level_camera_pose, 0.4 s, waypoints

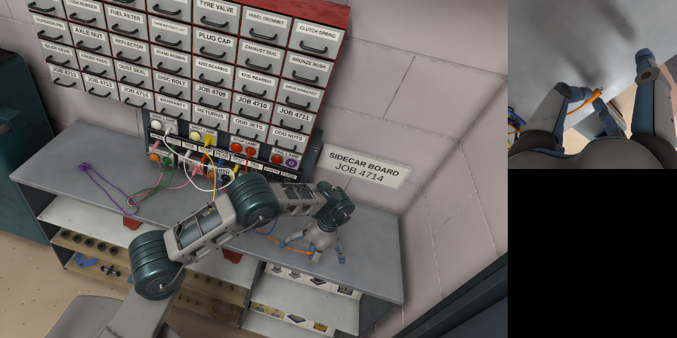R 325 905 553, 0 100 0, -21 0 -98, 7, tips 0 -13 156, 101 0 155, 0 13 156, -101 0 154. Base. Camera 1644, 10 70 71, 99 -14 0
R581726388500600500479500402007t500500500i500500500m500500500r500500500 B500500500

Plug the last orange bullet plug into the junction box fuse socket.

R579725385500600500531500405000t500510494i497500501m500484490r503500501
